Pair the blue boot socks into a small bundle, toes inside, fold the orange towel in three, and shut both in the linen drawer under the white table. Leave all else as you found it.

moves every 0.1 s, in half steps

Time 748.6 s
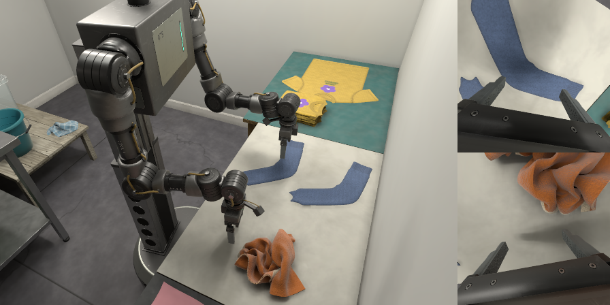C541 R496732414500600500474500403110e420683428 L550721506500600500526500597110e481677541

L500500500500500500485
R501490509497500492500 L527500504496504493500
R502474522496502479489 L569500511490508480470
R509468537497510476500 L596500517485512474500
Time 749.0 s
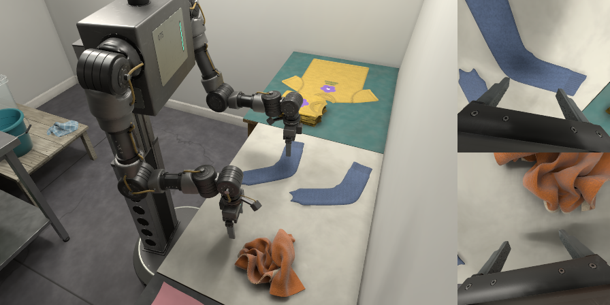C541 R497728417509600498473501404099e416683428 L559721507508600495530502595087e483677541

R522476550496524483489 L606500520485514469470
R536488560498532489500 L606500517485514469500
R546494568500536493489 L608500516485514469483
R549494573500536493500 L607498515483514470500
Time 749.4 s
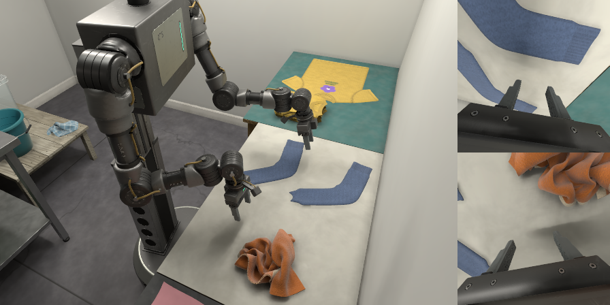C541 R504726430516599494451502413077e418683420 L580721511527595483540505591049e489674539

R549492576500536493489 L606498517485514469483
R546492575500536493500 L606496520484514468500
R547492577500536493490 L606496520484514468500
R548492574500534493500 L578496514488510477500
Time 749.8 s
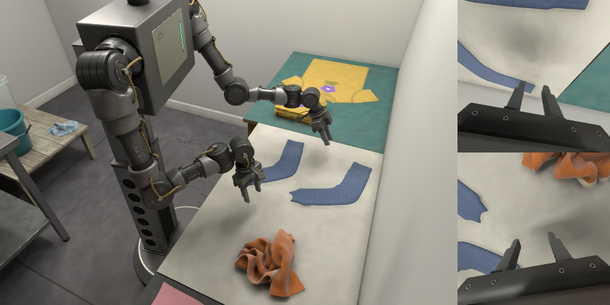C541 R514724445519598488431504428056e434681415 L602721514544584469550505586034e500669539

R549492573500534493489 L538496504
R548492574500536493500 L508498502498500497500
R545490573500536493489 L498498501
R545490573500534493500
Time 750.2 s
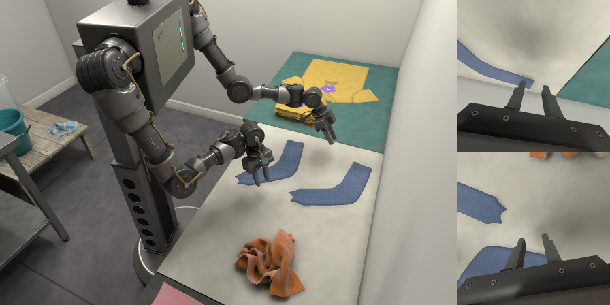C541 R524723460520596482415508448034e451677421 L604720515546583467551505586034e503667540

R546492575500534493500
R536494556501526494500
R517496527501512497500
hold
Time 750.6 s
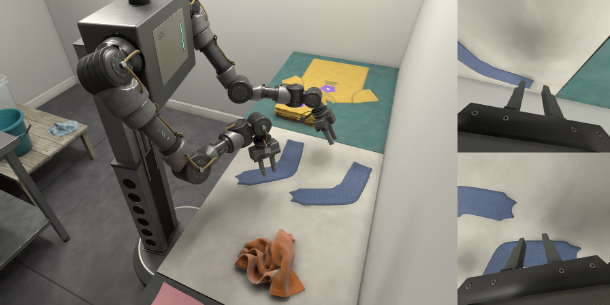C541 R530722470520596479408510461034e461673431 L604721515546583467551506586034e503667540

hold
L499498498
B501500500
B510500497
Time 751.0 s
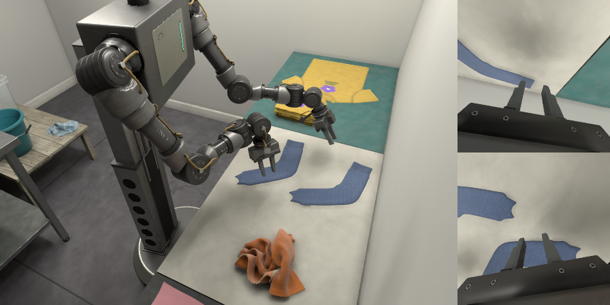C541 R530721470520596480409511461034e461673431 L604720514546583467551505586034e503667540

B525500492
B540500487
B549499484
B552499482
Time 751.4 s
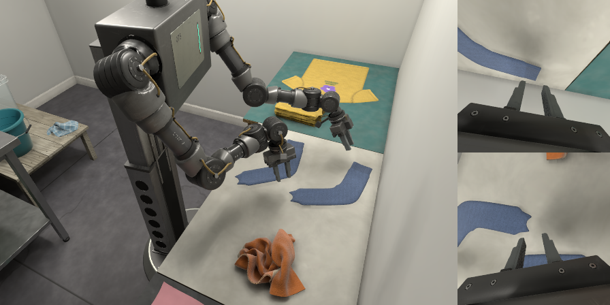C541 R546722460519596479407511465034e474673425 L623721501544583466555506584034e519667533

B546499486
B535500490
B519500495
hold
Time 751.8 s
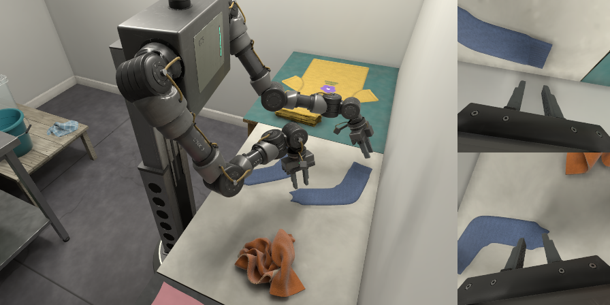C541 R558722453518596478406510467034e487673419 L636721492543583465557506582034e535667525

hold
hold
hold
hold
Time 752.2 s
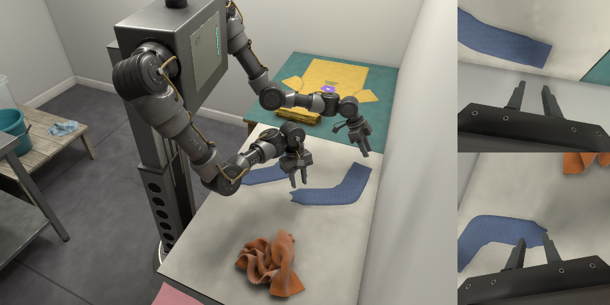C541 R557722453519596478406511467034e486673419 L634720493544583464557505582034e535667525

hold
hold
hold
hold
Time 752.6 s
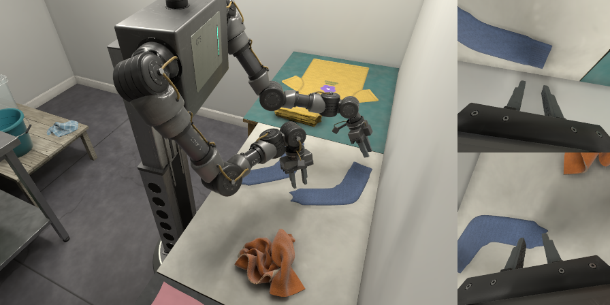C541 R557721453519596478406511467034e486673419 L634720493544583464557505582034e535667525

hold
hold
hold
hold
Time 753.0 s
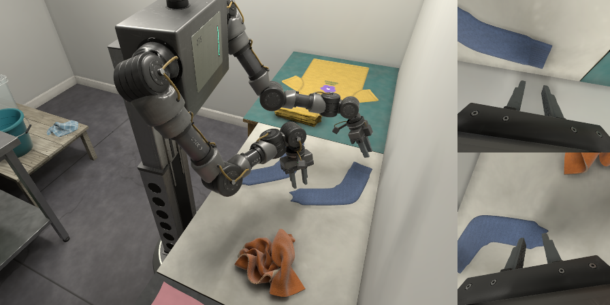C541 R557722453518596478406511467034e486673419 L635721493544583464557505582034e535667525

Re492504499
hold
R499520498498500501500 L500520500
R500550500494500505500 L501552502
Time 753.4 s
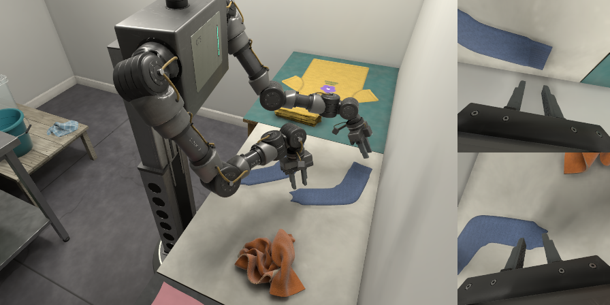C541 R557724453518596477406510467034e485673419 L634723493544583464557505582034e535667525

R500568503492502506500 L501572502
R501566504492502503500 L501570502
R500558503494500502500 L500558500500502500500
R498548501 L498550501
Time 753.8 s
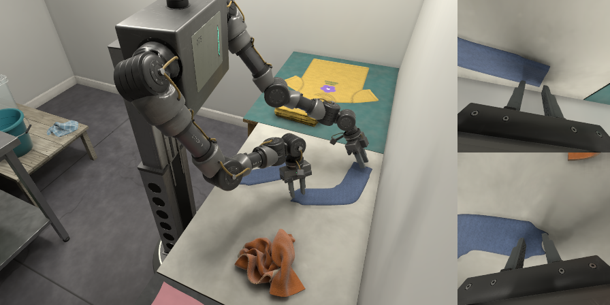C541 R557738454515595472406505467034e487672424 L635737493543583464557506582034e540664527

R499538498e500500507 L500536500
R500524500e501500502 L497524500
R503512500 L500512500
R500510500
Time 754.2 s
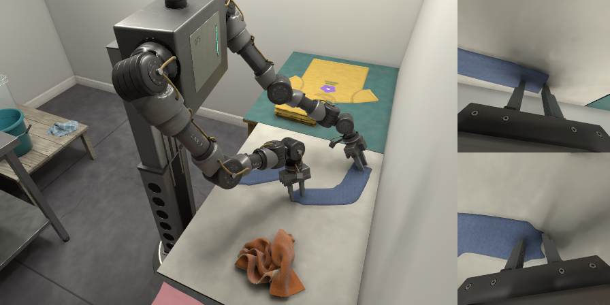C541 R557741453515595472406505467034e487672426 L635740493544582464557505582034e543662528

hold
hold
R503508500503500500490 L498508497501500502490
R507506502 L495506494
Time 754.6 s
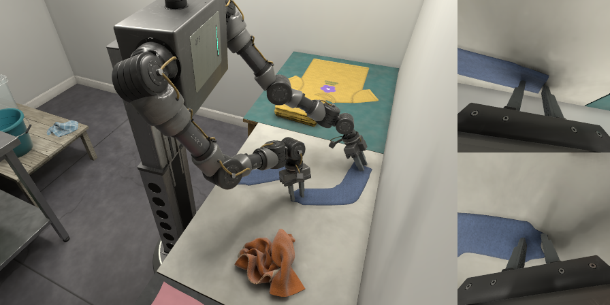C541 R558741454515595473406505467025e487672426 L635740493544582465557505582033e543662528

R507504502 L495504494
R503504500500500500497e505496494
R502504499500500500490e506496491 L500504500501500502490
R503504498500500500490 L498506497501500502490
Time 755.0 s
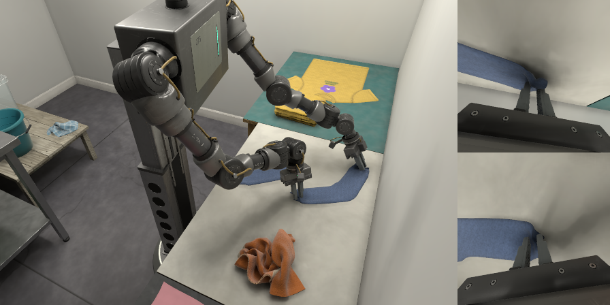C541 R558741454515595473406506467012e488671425 L634740492543583464557505582014e542663527

R506506501500500500493 L496506495500500500493
R508506501498500501494 L492506493500500500493
R508506501 L494506495
R507506500501500502500 L495508494501500502495
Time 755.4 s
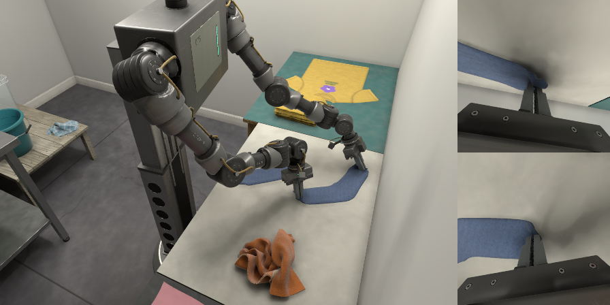C541 R560741455515595472406505467004e490670426 L633740491544582464557505582003e541663527

hold
hold
hold
R489474508 L484476505
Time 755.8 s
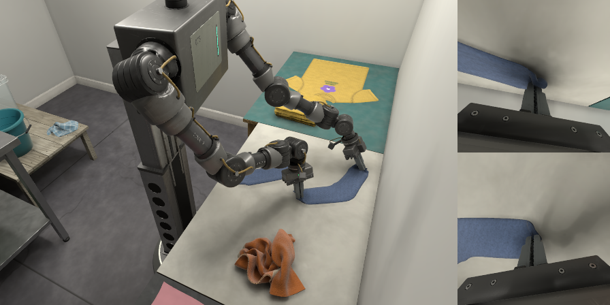C541 R560741455515595473406505467004e490670426 L633740491544583465557505582003e541663527

R476442518 L466442511
R461430524500498500500 L443428525502496503500
R441444528500494500500 L421442538508492507500
R428464531498490501500 L405464550512488509500
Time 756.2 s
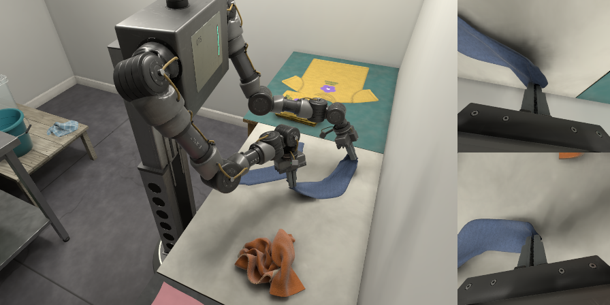C541 R550729460516595474407506464004e485673423 L620728497542585469554503584002e524673527

R427482529498486501500 L402484555513488510500
R426494528498486501500 L400496557515486514500
R424498529500486500500 L400500559515486514500
R424498529500486500500 L397498559517486512500
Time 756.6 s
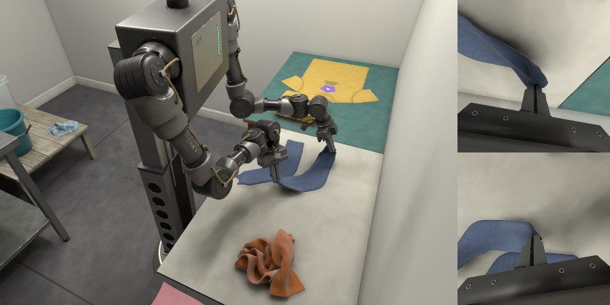C541 R535727466519595475411506455004e479676419 L600727509537591482546499589002e506680533

R424496529500486500500 L397498559517486512500
R427500529501486502500 L397500559515484514500
R431504531501486502500 L400504559515484514500
R437516532498490501500 L413516554513488510500
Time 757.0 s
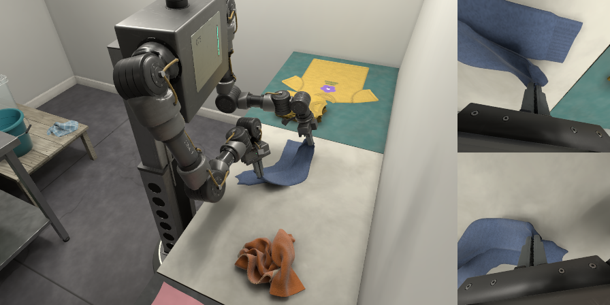C541 R520727472521595477416506446004e474678416 L579727521530595496537492593002e491683547

R447532532 L437532546
R457542532 L459542538
R461542529501500502500 L469542538
R460538527 L474538542501500502500
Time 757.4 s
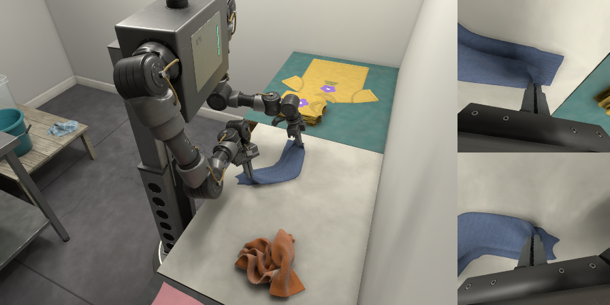C541 R511735479521595477416505446004e472678419 L571736530529596498536491593002e481683552

R460534527500500500527 L477534542501500502527
R462524516 L488524541
R462510496 L501512542
R468500484 L511500534
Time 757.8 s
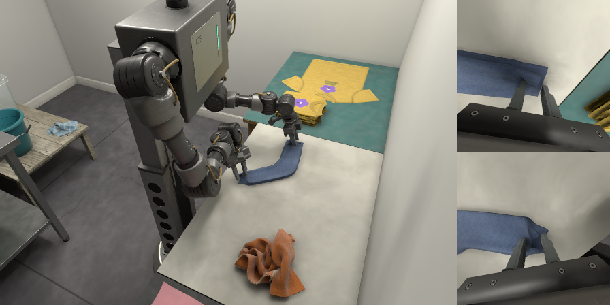C541 R503739481521595476416505445031e470679420 L569740538528596498536491593030e477682550

R477496482 L511494524
R485486484511500504500 L506470511502498509500
R488472481524498512500 L503436498502498523503
R492464479532498516500 L488430477503506525500
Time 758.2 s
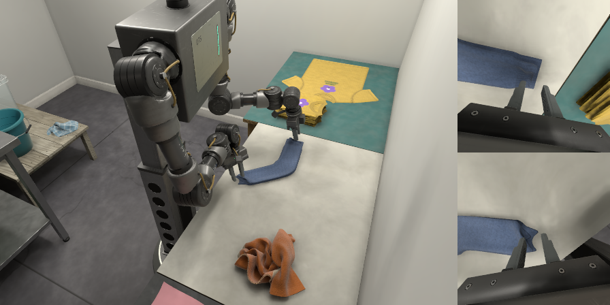C541 R499735477516598487416507445031e464680413 L570731540519598499536494593032e481683544

R494464475535496517500e370518489 L461452451503520518503
R501466457528492511500 L436476438503528508500
R508468437515488504503 L422492431502532503503
R521472417502482496500 L417500432503534500500
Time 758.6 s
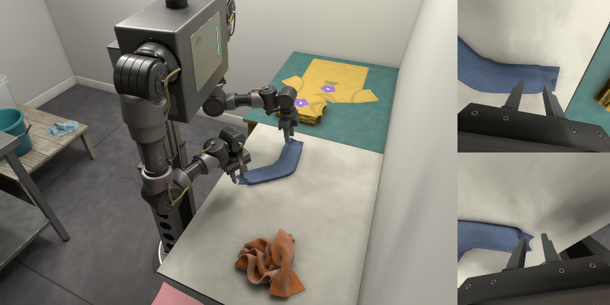C541 R500728467510599505420511441033e440683413 L557727527513599498554494584038e476683541

R533478401492476493500 L419504428501536502503
R540482393488474491500 L422504426501534502500
R542484389487474490500 L420502422501534502503
R539484391486474488500 L418500426500534500500
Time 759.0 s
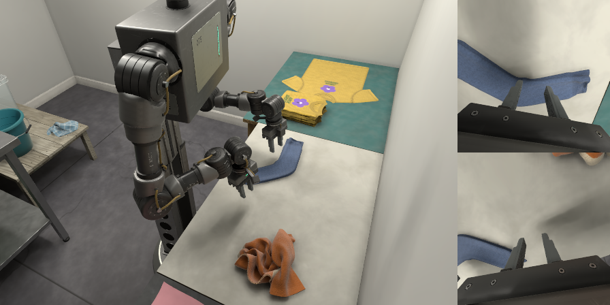C541 R508724445516599500433511427034e433682407 L540727511512599497573493567044e467681549

R539482394486474488504 L418502429500534500503
R540482396487474490500 L419502428500534500500
R541484395487474490500 L419502428501534502503
R543482393487474490500 L418502426501534502500
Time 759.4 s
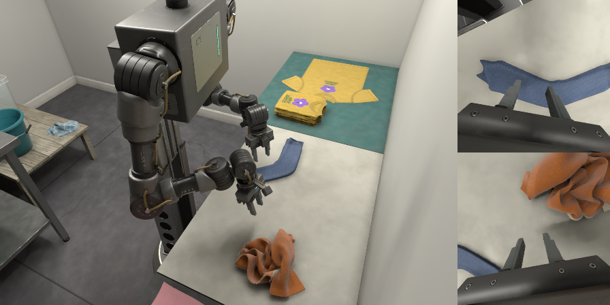C541 R516721423524597495449508414038e429681407 L523727497512599495588492548050e469681558

R542482392487474490500 L417504425501534502503
R540482393487474490500 L418504426501534502500
R540482393484474489503 L419502428501534502500
R530488420488482491500 L439502445501526502500
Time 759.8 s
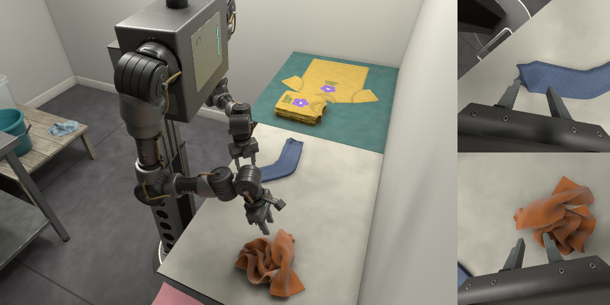C541 R524717401532594492466503406040e432682421 L506728482510599494596492525053e476682557

R516494461495492496500 L470500473
hold
L500500500
hold
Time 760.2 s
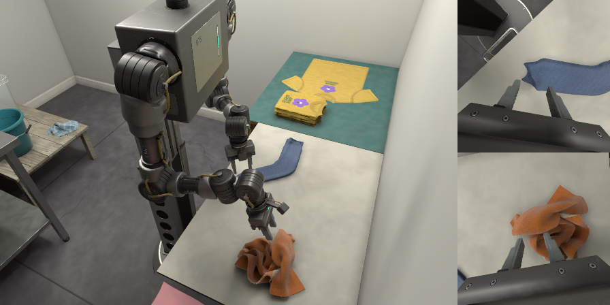C541 R525716398533594491468502405041e435683424 L504728480510599494597492523053e477682555

hold
hold
hold
R500500500 L500504500
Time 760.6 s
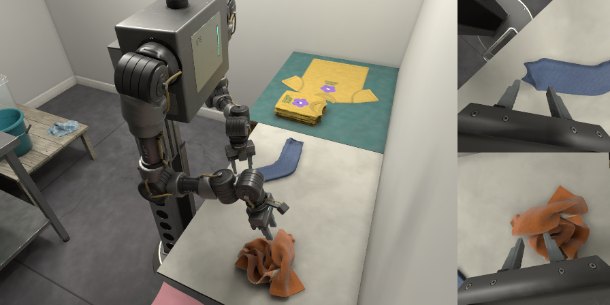C541 R525716398533594491468502405041e434683424 L504728480509599494597492523053e477682555

L502530499
L503556500499500498500
L504562502
L504552502
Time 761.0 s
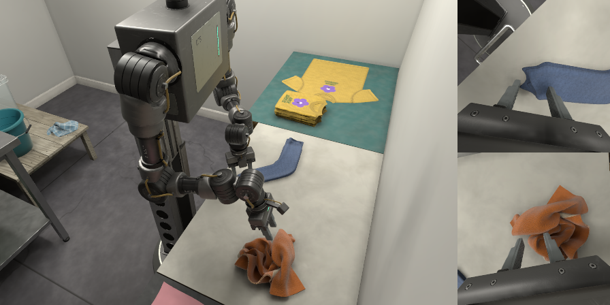C541 R525716398533594491468502405041e434683424 L505738480510599493597491523053e488682558

L500536500
L498522501498500501482
L504510502
L511510504500500500466
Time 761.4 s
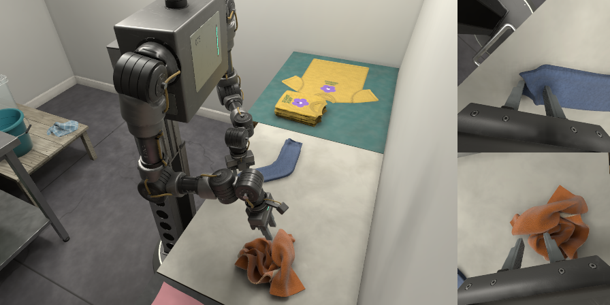C541 R525716398533594491468502405041e435683424 L504741480509599493597492523030e492682559

L525508507
L521508505500502500490
L519510506500500500491
L516510505500500500493
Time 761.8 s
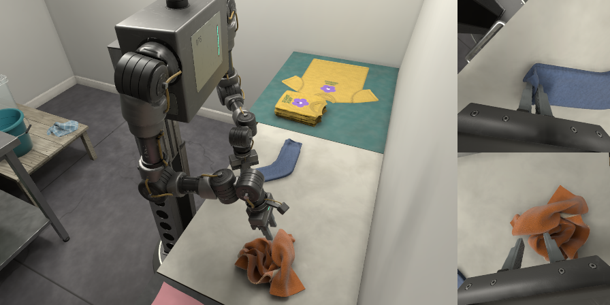C541 R525716398533594491468502405041e435683424 L508741481510599493597492523006e492682559

L511512504
L510506503
L518480504500500503500
L531450505
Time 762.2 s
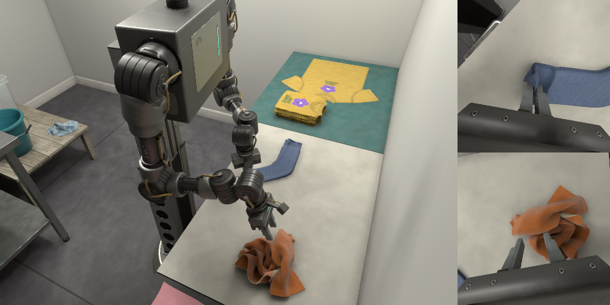C541 R525717398533594491468502405041e434683424 L511739481508599492597493522006e488682558

L539432506496500505490
L540434510498500507500
L527460513
hold
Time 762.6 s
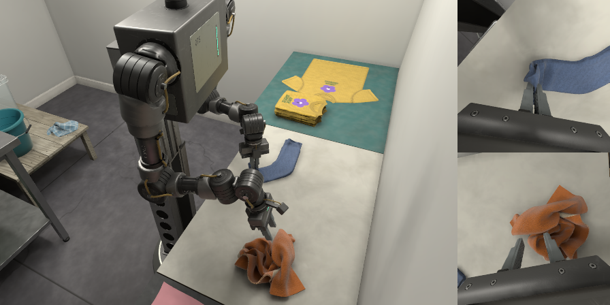C541 R525716398533594491468503405041e435683424 L517728483505599490597497522005e467681544

hold
hold
hold
hold
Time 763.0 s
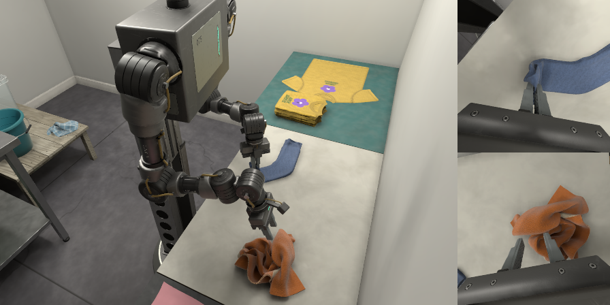C541 R525716398533594491468502405041e435683424 L518728483505599491597497522005e467681544

hold
hold
L507498502498496501500
R501500502 L529486506494484499500
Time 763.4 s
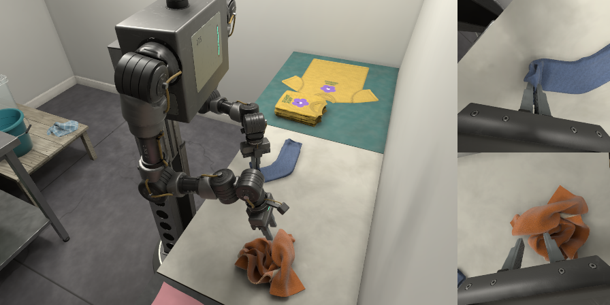C541 R525716398533594491468502405041e435683424 L519728483505599490597497525005e467681544

L553474511491472494500
L567470513490466493500
L571470515490464493500
L569476519490464493500
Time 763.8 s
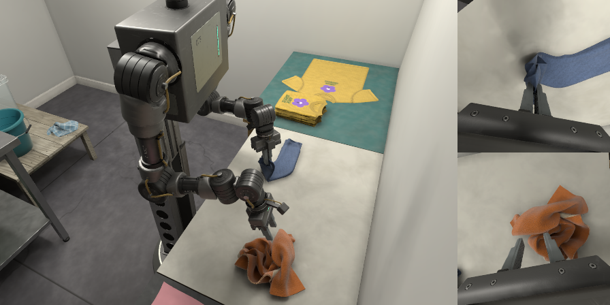C541 R525717398533594491468502405041e435683424 L532722486513598485588496547005e467681540

L567486527491464494500
L566500538497466500500
L566512548505466506500
L563528555508466511500
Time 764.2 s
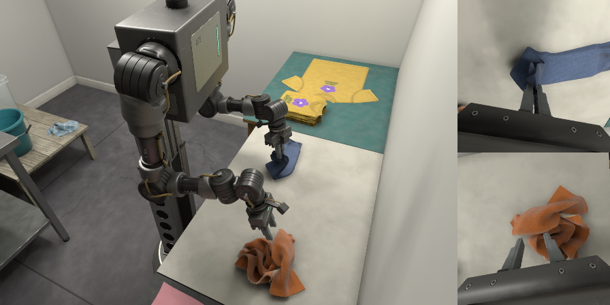C541 R525716398533594491468502405041e435683424 L546723494515598487574498567005e472682538

L557540560508466511500
L547548557504470512500
L539550549500476513500
L533554538494480512500
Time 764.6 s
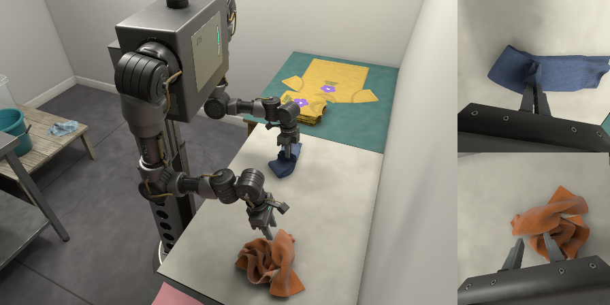C541 R525716398533594491468502405041e435683424 L556733505507599491559503581005e479683536

L528554534493482510523
L520534527495488506500
L517512527
L517500527
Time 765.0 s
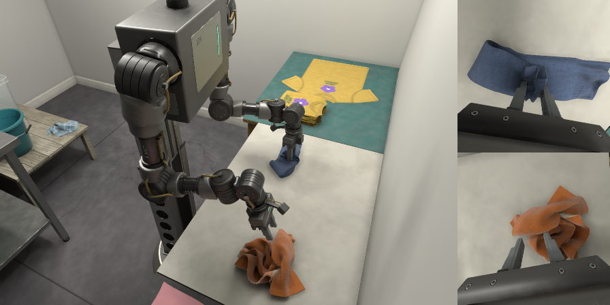C541 R525717398533594491468502405041e435683424 L560739511503599488553508584028e483682532

L517492530502500499500
L519468533511500494500
L523444538517498490509
L523450555514488492500
